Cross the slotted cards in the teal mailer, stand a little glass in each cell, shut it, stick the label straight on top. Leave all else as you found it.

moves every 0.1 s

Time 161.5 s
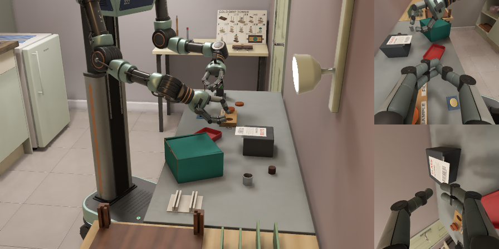C524 R536646609586550510449586509014t500485644i512515646m488516646e422600649 L526640675480547414404506526000t500506644i512498646m488498646e471606768

R511533500t500498501i500502501m500501500
R511529499i500501501m500500501
R512520500t500498501m500501501
R515511499500500500500
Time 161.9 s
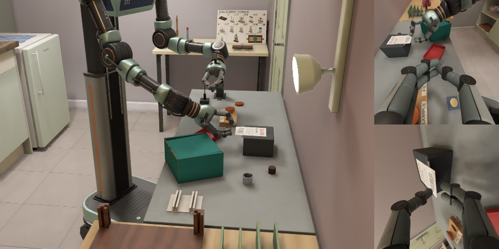C524 R541659608586550511449586509016t500483645i512516647m488516647e433596645 L526640674480547414404506526000t500506644i512497646m488498646e471606768

R515504498
R513501498
R507499500
hold
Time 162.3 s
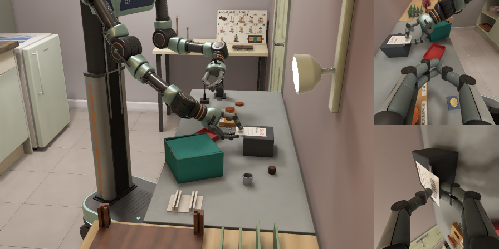C524 R547661607586550511449586509016t500483645i512516647m488516647e441590641 L526640675480547414404506526000t500506644i512497646m488498646e471606768

hold
hold
hold
hold
R499498501
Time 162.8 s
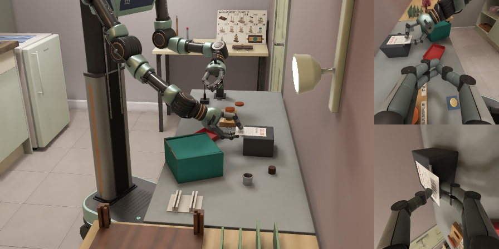C524 R547661608586550511449586509016t500483645i512516647m488516647e441590642 L526640675480547414404506526000t500506644i512497646m488498646e471606768

hold
hold
hold
Rt500505500i500494500m500495500
hold
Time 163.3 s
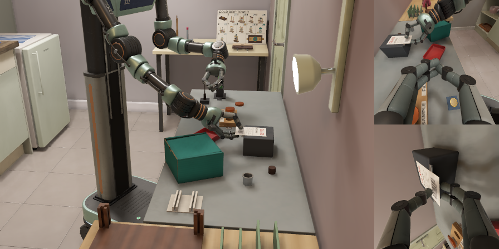C524 R547661608586550511449586509014t500484645i512515647m488515647e441590642 L526640675480547414404506526000t500506644i512497646m488498646e471606768

Rt500505500i500494500m500494500
Rt500505500i500494500m500494500
Rt500505500i500494500m500494500
Rt500505500m500494499
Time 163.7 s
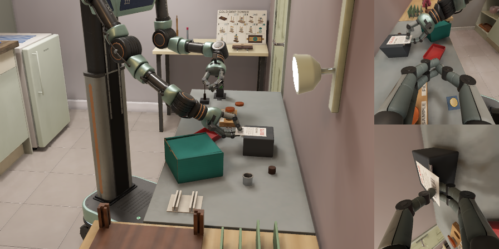C524 R547661608586550511449586509001t500490646i512507647m488509647e441590642 L526640675480547414404506526000t500506644i512497646m488498646e471606768

Rt500502499i500498499m500497499
hold
hold
Rm500499499
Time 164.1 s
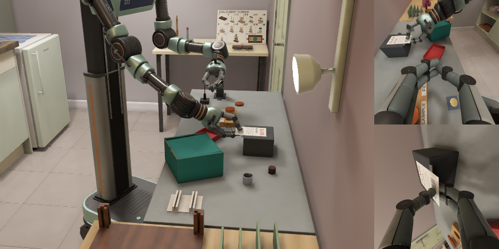C524 R547661608586550511449586509000t500490646i512506647m488508647e441590642 L526640675480547414404506526000t500506644i512497646m488498646e471606768

hold
R498496501 L501498501
R497490501 L504498502500499500500
R495484502 L507497504500497500500
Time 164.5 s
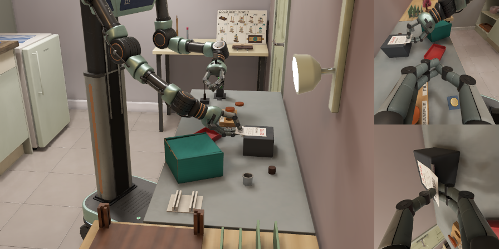C524 R547659608586550511449586509000t500490645i512506647m488508647e439591643 L527640675480547414403506525000t500506644i512497646m488498646e472606768

R492480503m500498499 L511495505500496501500
R488475503 L514494506500495501500
R486471503 L519493507499494501500
R486470505500499500500 L521493508499494501500
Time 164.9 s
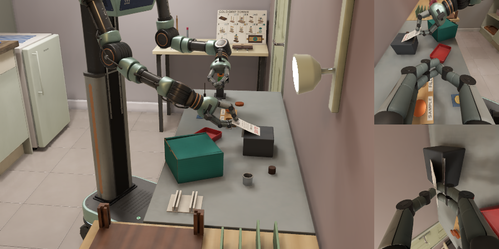C524 R542649609586550511449586509000t500491645i512506647m488507646e430597647 L534637677486546412402504518000t500506644i512497646m488498646e475605771

R488471510500496500500m500499500 L523493508500493501500
R494476520500490501500 L524492508499493501500
R503485533500483501500 L525492509499493500500
R510492542501479501500 L524493509499492501500
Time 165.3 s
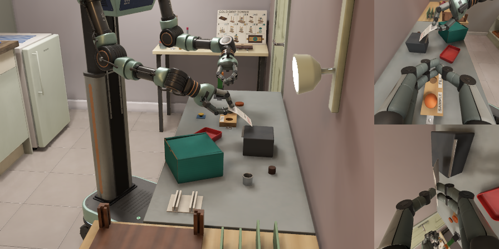C524 R540640617583551523447585501000t500491645i512506647m488507646e426599649 L545634681494545411400503508000t500506644i512497646m488498646e481605775

R512494545501476500500 L524492508499492501500
R513494546501474498500 L523492508499493501500
R512494546502474496500 L521493508498493501500
R511495544503475494500 L518494507498494501500
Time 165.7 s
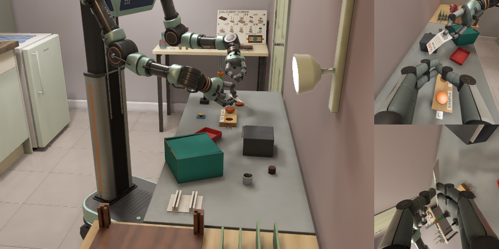C524 R545638638570549552452586483000t500491645i512506647m488507646e438595650 L556632684503544410400501497000t500506644i512497646m488498646e486603779

R509495538503479494500 L514495505499495500500
R508495530502483495500 L510495504500497500500
R505497520501488496500 L506496502499498500500
R501498511501493497500 L503497501499498500500
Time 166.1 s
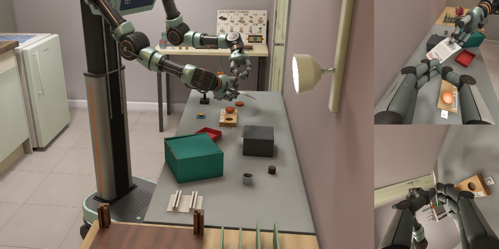C524 R549636652557542571465590475000t500491645i512506647m488507646e449588648 L561630686508542410400500492000t500506644i512497646m488498646e488603780

L500499501500499500500
R498499501
hold
hold
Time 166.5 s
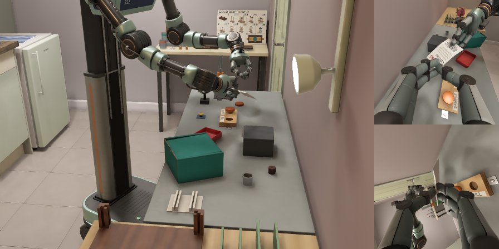C524 R549636653556541572466591475000t500491645i512506647m488507646e450587648 L561630686508542410400500491000t500506644i512497646m488498646e488603780

B501498496
B504488487
B509474474
R497499495 B513461462
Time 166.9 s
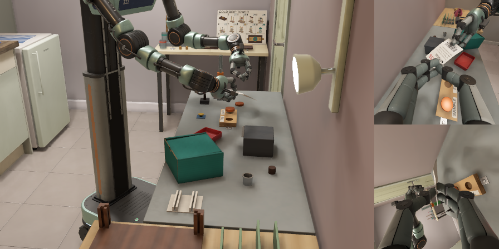C524 R545636645559541569465590476000t500491645i512506647m488507646e445587641 L559630677505542409400500495000t500506644i512497646m488498646e489603772

B516452452
B517445445
B518442442
B517444443
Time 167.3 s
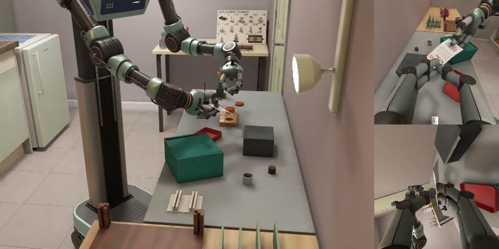C524 R522636600569541559462591482000t500491645i512506647m488507646e423587615 L540630629490543410401500511000t500506644i512497646m488498646e487603737

Rt500502499m500498499 B515450449
B513458457
B510469467
L502499503 B506482481
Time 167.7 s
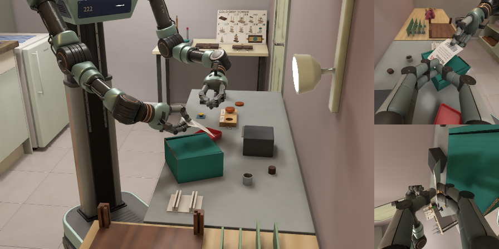C524 R497636569577540550460591488000t500491645i512506647m488507646e403587598 L519630596478543412403500524000t500506644i512497646m488498646e482603710

Rm500499500
hold
hold
hold
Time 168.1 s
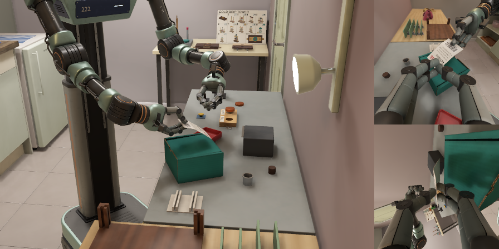C524 R496636568577541549460591488000t500491645i512506647m488507646e401587596 L519630595477542412403500525000t500506644i512497646m488498646e482603708

hold
hold
hold
hold
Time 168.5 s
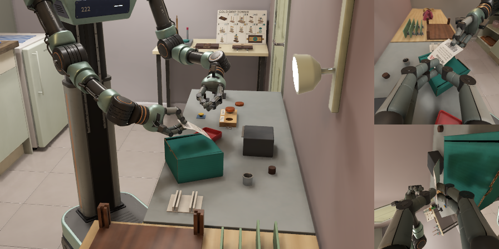C524 R495636567577541549460591488000t500491645i512506647m488507646e401587596 L518630594477543412403500525000t500506644i512497646m488498646e482603708

hold
hold
R501504502499500502500
R503510501499499503500
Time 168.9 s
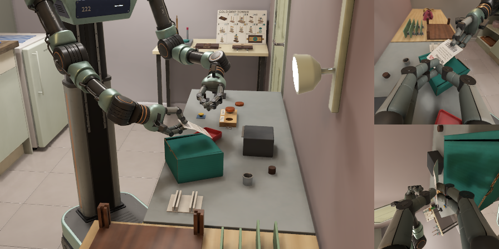C524 R496637568577542549459590487000t500491645i512506647m488507646e401586596 L519630594477542412403500525000t500506644i512497646m488498646e482603708

R502513501499499503500
R500513501498500504500
R497509501497500509500
R496506501496500515500 L498499500
